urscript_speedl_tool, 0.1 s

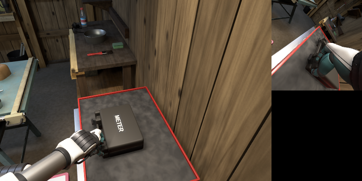R -151 701 496, 32 94 10, -30 0 96, 22, tips 15 21 124, 15 72 125, 7 44 74, -10 40 66. Camera 1731, 0 61 79, 100 0 0

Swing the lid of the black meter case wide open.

speedl(in_tool([-0.025, 0.004, 0.017, 0.00, 0.00, 0.00]), a=5)
rq_move(192)
set_thumb([0.000, 0.000, 0.000])
set_index([0.000, 0.000, 0.000])
set_middle([0.000, 0.000, 0.000])
set_ring([0.000, 0.000, 0.000])
